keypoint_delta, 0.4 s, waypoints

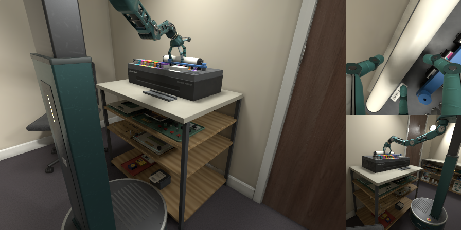R 51 127 1386, 22 95 22, -67 31 -68, 95, tips 0 -55 152, 48 28 152, -48 28 153. Base. Camera 1107, 1 38 92, 100 -2 0

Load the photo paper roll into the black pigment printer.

R500491500505498505496503495t500494500i505503500m495503500 B500500500
